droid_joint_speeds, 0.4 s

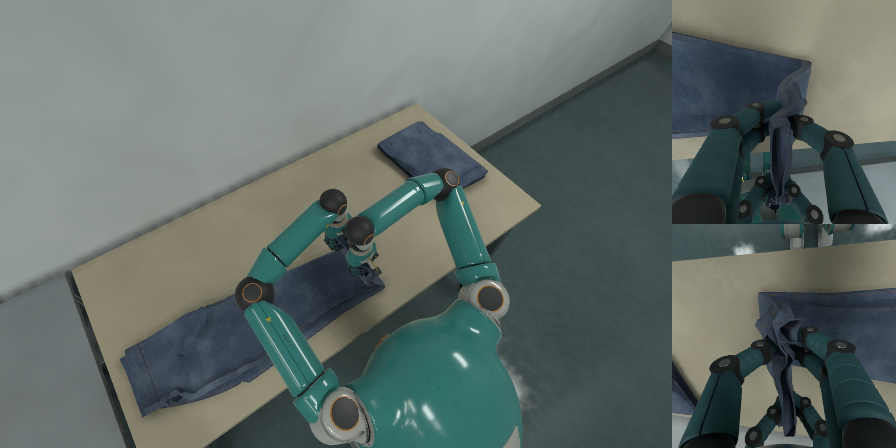R joints 132 53 -70 117 114 -102 6, 376 -71 179, -1 -15 -99, 1 99 -15, 1, tips 0 -11 145, 12 8 145, -12 6 146. L joints 128 36 -68 86 -76 91 -10, 486 -75 178, 0 -17 -98, 0 -98 17, 1, tips 0 8 146, 12 -10 146, -12 -10 146. Torso joints 366. Base. Camera 13 324 1195, 44 -34 -83, -58 -81 3

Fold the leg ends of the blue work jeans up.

[0.17, -0.38, -0.33, -0.26, -0.01, 0.06, 0.05, 1.00, 0.000, 0.000, 0.000, 0.000, 0.000, 0.000, 0.000, 0.000, 0.000, -0.27, 0.36, 0.09, 0.39, -0.03, -0.23, -0.05, 1.00, 0.000, 0.000, 0.000, 0.000, 0.000, 0.000, 0.000, 0.000, 0.000, 0.001, 0.000, 0.000, 0.000]
